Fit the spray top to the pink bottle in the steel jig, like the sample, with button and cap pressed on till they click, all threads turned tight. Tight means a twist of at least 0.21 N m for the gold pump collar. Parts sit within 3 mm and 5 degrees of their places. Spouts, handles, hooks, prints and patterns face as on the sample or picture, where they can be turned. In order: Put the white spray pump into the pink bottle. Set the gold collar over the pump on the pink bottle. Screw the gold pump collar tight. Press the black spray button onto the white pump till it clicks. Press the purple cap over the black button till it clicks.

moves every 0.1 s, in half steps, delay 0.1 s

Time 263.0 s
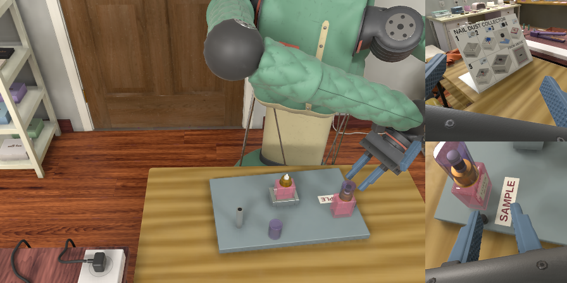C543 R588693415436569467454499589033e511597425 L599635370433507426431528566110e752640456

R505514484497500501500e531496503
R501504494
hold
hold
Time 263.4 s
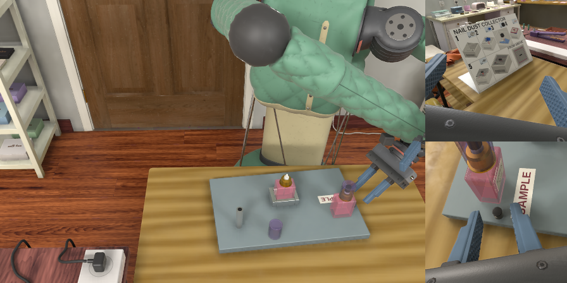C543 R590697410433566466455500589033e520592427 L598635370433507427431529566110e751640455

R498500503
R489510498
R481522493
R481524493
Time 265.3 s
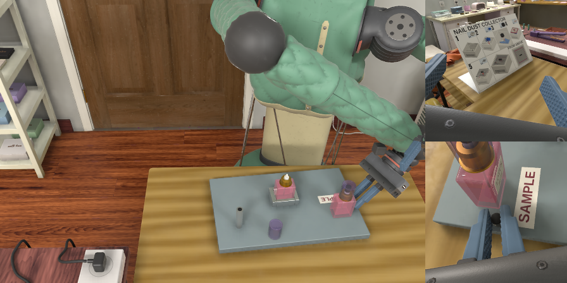C543 R586703409433567467456500590012e518595425 L598635370433507427431529566110e752640456

R509450524500482500500
R496440530497468501500
R477438530498454499500
R459444524500446500500
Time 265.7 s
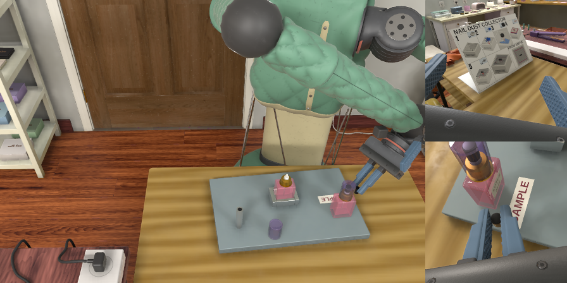C543 R587693413440567456441500581012e516588428 L599635370432507427431529566110e752640456

R447452517500442500500
R443460509500442500500
R439462507500440500500e387450543
R439464507500440500500e377454551
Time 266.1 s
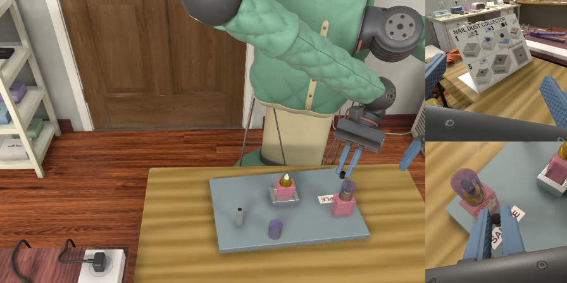C543 R576684416463567435413500550012e498575435 L598635370432507427431529566110e752640456

R440468506500442500500e368468555
R440472503500442500500e354480563
R440476498500442500500e347494570
R439480496500440500500e341504581
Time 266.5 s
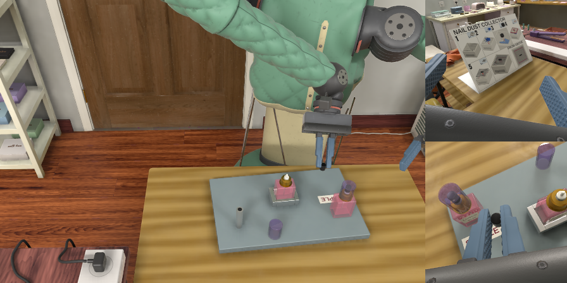C543 R564678417493567426400500509012e470567448 L598635370432507427431529566110e752640456

R439486493500440500500e339514591
R439490493500440500500e351520599
R443494493500442500500e363532597
R448498494500444500500e371552588
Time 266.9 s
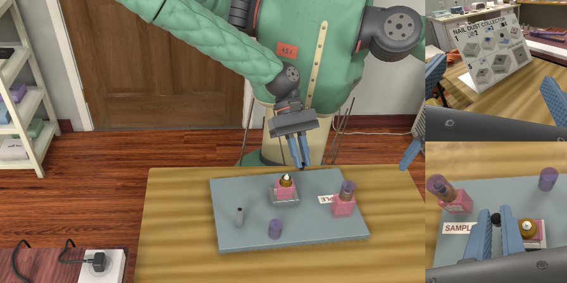C543 R551675415525567430406500466012e437568468 L598635370432507427431529566110e752639456

R464510497501456498500e402568557
R481516500501472498500e439562526
R493512500500486500500e474538505
hold
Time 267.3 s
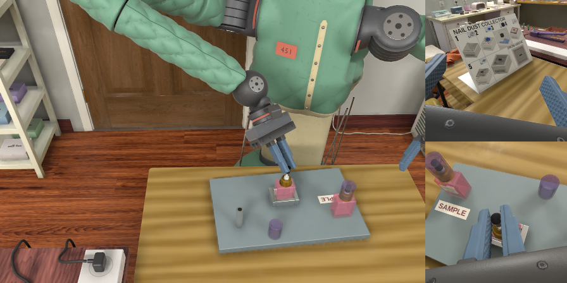C543 R544678414544567440419501441012e416580482 L598635370433507427431529566110e752639457

hold
hold
R500506504498500499500e495524490
R500514504497502501500e489542484
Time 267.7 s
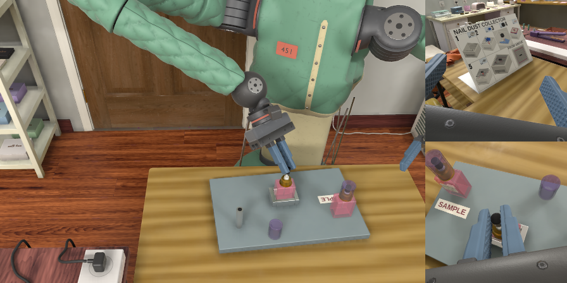C543 R545678415544567440419500441012e415581482 L598635370432507427431529566110e752639457

R499516502e487550483
R499514502e489542487
Re495526490
hold
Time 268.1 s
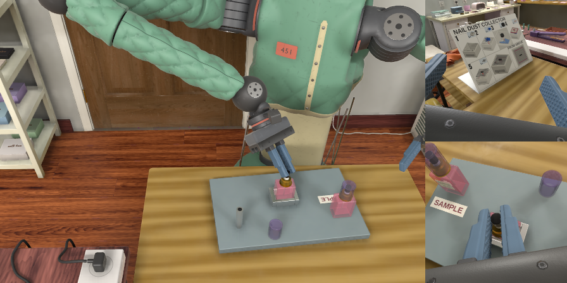C543 R545682415543566439419499441012e412589480 L598635370432507427431529566110e752639456

R499500502
hold
hold
R499506502
R499512502
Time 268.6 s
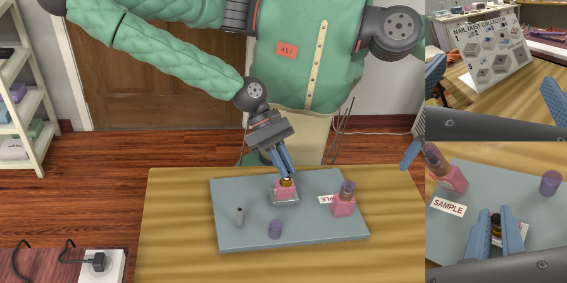C543 R545682415543566439419499442012e412591480 L598635370433507427431529566110e752639457

R499516502
R499520502e497530486
R499522502e497528486
hold
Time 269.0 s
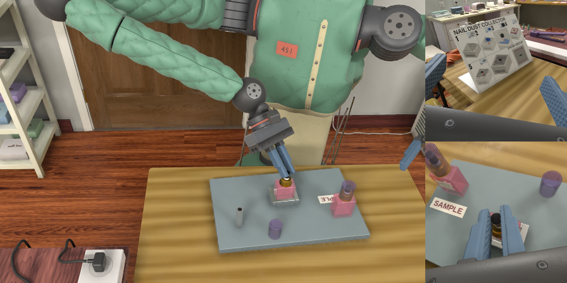C543 R545682415544565438419499442012e410594480 L598635370433507427431529566110e752639456

hold
hold
R499516502
R499510502
R499504502
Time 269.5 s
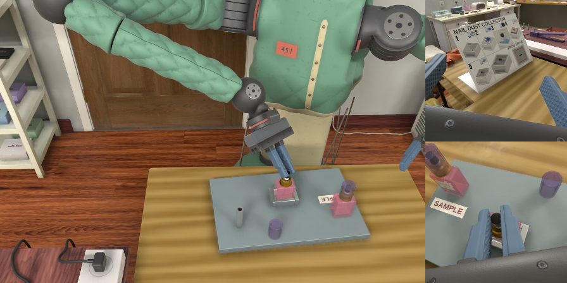C543 R545682415544565438419499441012e409596480 L598635370433507427431529566110e752639456

R499500502503500502516
hold
hold
R500498504
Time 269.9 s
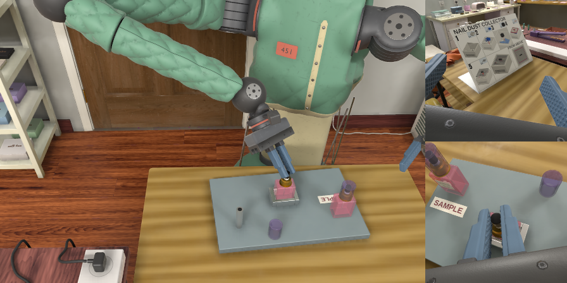C543 R545682415544566439419500441018e410595480 L598635370433507427431528566110e752639456

R500494504
R495482504502504501500e511476502
R493472500503508502500e516458505
R487470490510518504500
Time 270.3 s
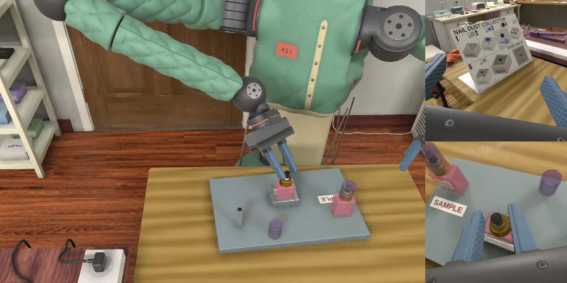C543 R544681415543567439418500442028e410593480 L598635370433507427431529566110e752639457

R481478474515528507524
R475500452521538508500e551452466
R474522435524544507500e566464446
R477540427525546508500e570482432
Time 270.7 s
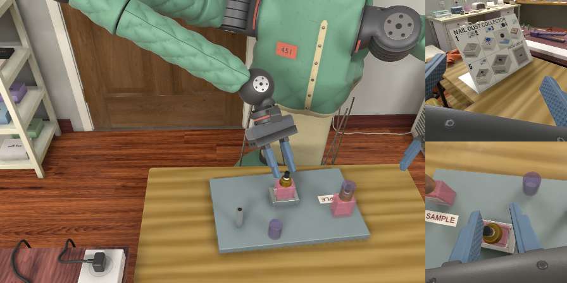C543 R541677409529574440409501459043e418582478 L598634370433507427431529566110e752639457

R477546427524546507500e569496430
R480544441519538507500e556506438
R484538457516528505500e545514450
R491530473510520504500e531516460
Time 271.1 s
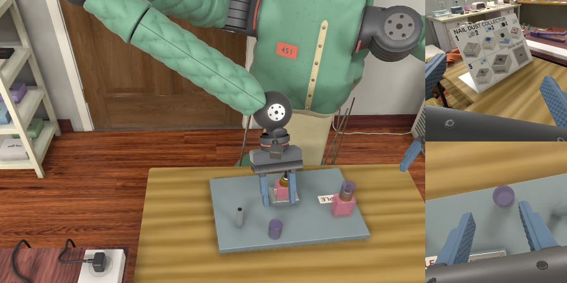C543 R536687394507585448401501489052e430579466 L598635369433507427431528566110e752639456

R496522484504512500500e520516470
R499510495502504501500e513510482
Re506508490
hold
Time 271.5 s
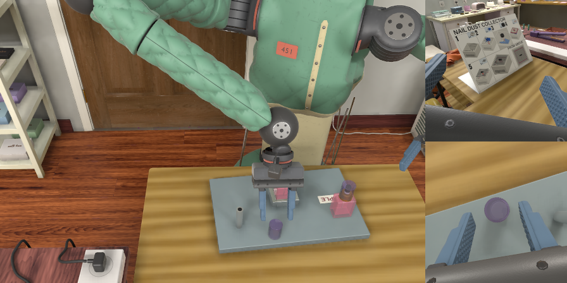C543 R535692390501588452400500499052e434581461 L598635370433507427431529566110e752639456

hold
R499510497
R500520493
R499530490
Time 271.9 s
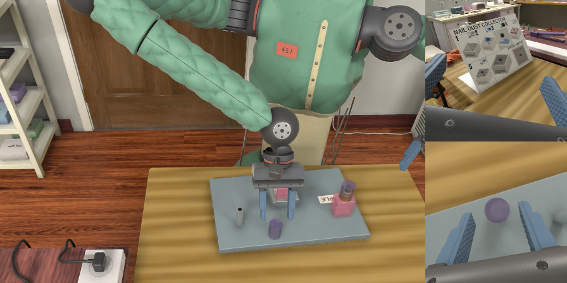C543 R535693389501588452400500498052e434582461 L598635370433507427431529566110e752639456

R500528488e512528477
R499524490e511520481
R499514495
R498506499
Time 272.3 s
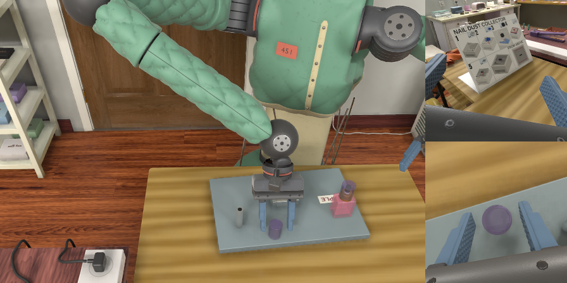C543 R535699387501588452400500498052e435586457 L598635370433507427431528566110e752639456

hold
hold
R499496502500502500475
hold
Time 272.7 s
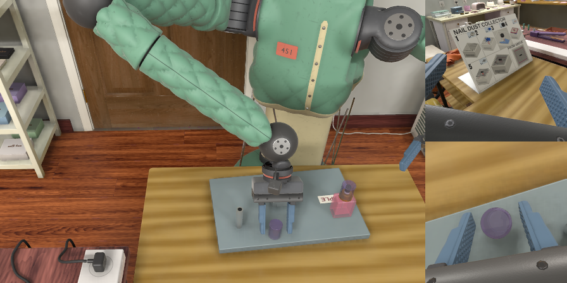C543 R535700386501588452400500498052e436587457 L598635370433507427431529566110e752639456

hold
hold
R498498503500500500494
hold
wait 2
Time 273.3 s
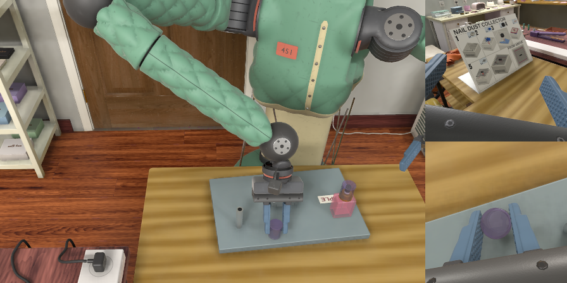C543 R535700386500588452400500499030e436587457 L598635370433507427431529566110e752639456

R501480503498498499500
R500458504
R501428510500496500500e500458523
R505410519500494500500e501444533
R511398535500492500500e496440542
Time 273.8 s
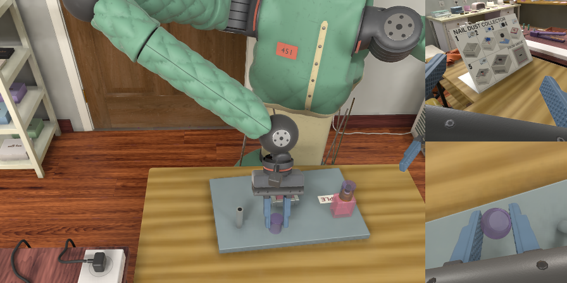C543 R535693387501588452400500498030e434582460 L598635370432507427431529566110e752639456

R514406553500490500500e492450544
R522426572500486500500e489458540
R527452587500484500500e493470531
R527476587501486498500e495484520
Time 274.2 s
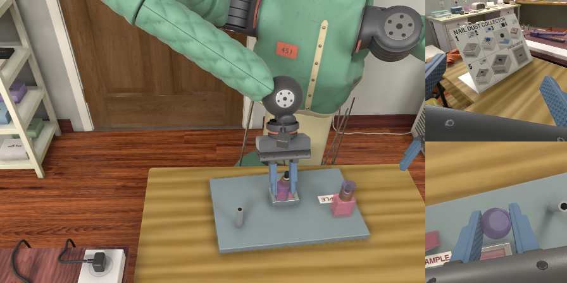C543 R538674397505587452401500490030e433570471 L598635370432507427431529566110e752639456

R523492577503488499500e498494508
R516508554502490501500e500504496
R509512531500494500500e502508489
R503510514
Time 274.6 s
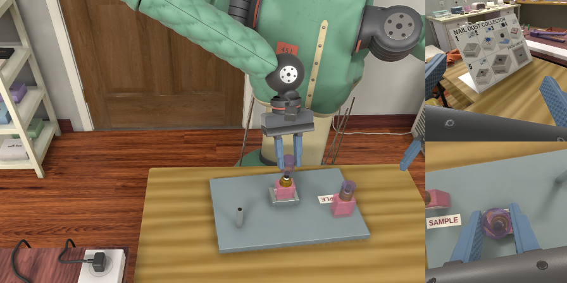C543 R543672412509588453402500481030e432567474 L598635370433507427431529566110e752639456

hold
hold
hold
R501516503
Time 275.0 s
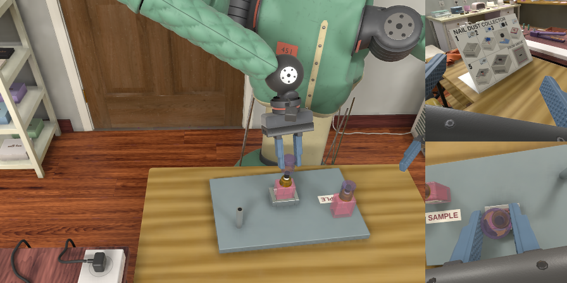C543 R544673414510588453402500480030e432568474 L598635370433507427431529566110e752639456

R501532503
R499538502e508526472
R499532502e507520476
R498528503
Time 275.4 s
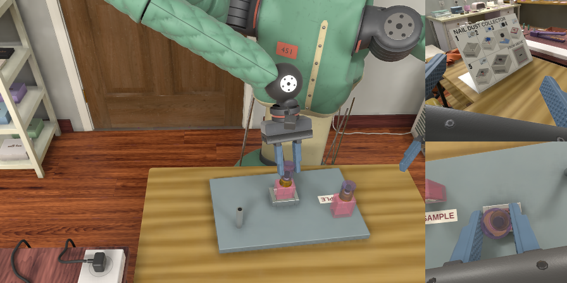C543 R544680414510588453402500480030e432571470 L598635370433507427431528566110e752639456

R498522503
hold
R499502502
hold
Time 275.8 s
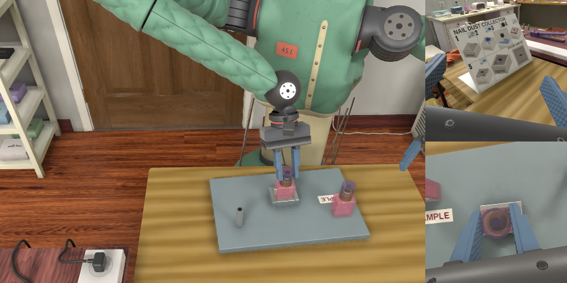C543 R544684414510588453402500480030e432574468 L598635370433507427431529566110e752639456

hold
R499506502
R499512502
R499518502
R499522502
